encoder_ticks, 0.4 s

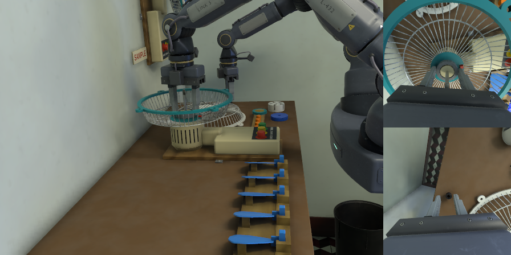R joints 48 47 33 73 -47 64 -25, 508 -475 33, 0 0 -100, -36 93 0, 32. L joints -31 56 -17 66 -6 67 99, 567 18 122, 1 0 -100, -97 25 0, 54. Torso joints 469. Base. Camera 311 1009 407, 23 -92 -31, -97 -21 -8
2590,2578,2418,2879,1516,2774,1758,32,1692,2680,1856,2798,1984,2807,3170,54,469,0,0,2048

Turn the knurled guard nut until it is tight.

2590,2578,2418,2880,1516,2774,1758,32,1754,2669,1977,2798,1884,2819,2674,47,469,0,0,2048
